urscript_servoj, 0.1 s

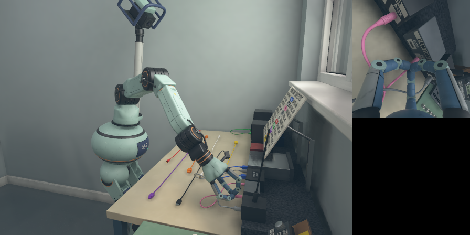R joints 41 63 62 -114 -31 149, 630 -432 44, 65 -2 -76, 36 -87 34, 1, tips 0 -10 133, 4 3 130, -9 5 134. Torso joints 286. Base. Camera 693 -1205 487, -32 92 -21, 95 33 -3
servoj([0.7098, 1.1077, 1.0799, -1.9938, -0.5430, 2.5919])
rq_move(254)
set_thumb([0.000, -0.010, 0.133])
set_index([0.004, 0.003, 0.130])
set_middle([-0.009, 0.005, 0.134])
set_torso([0.286])
set_base([0.000, 0.000, 0.0000])

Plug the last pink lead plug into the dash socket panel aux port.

servoj([0.6997, 1.1266, 1.0366, -2.0329, -0.5460, 2.6434])
rq_move(255)
set_thumb([0.000, -0.002, 0.127])
set_index([-0.003, -0.001, 0.126])
set_middle([0.002, -0.001, 0.125])
set_base([0.000, 0.000, 0.0001])
